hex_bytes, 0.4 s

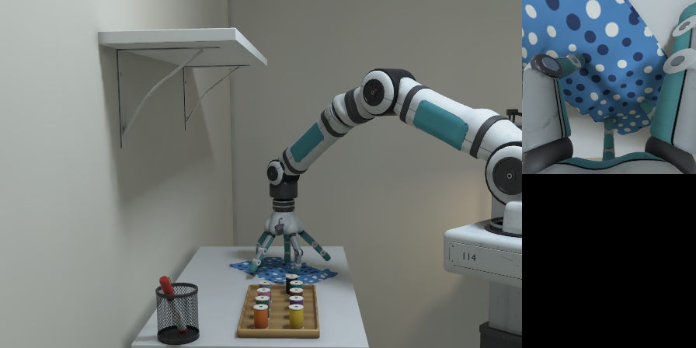R 55 445 1659, 0 100 1, -45 -1 89, 116, tips 0 -66 146, 113 -37 129, 39 53 146, -39 53 146, -113 -37 129. Camera 1410, 0 12 99, 100 2 0

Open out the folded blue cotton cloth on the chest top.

8467AD7FB80B800BA443C80080180E800800800800800800800800800800800800
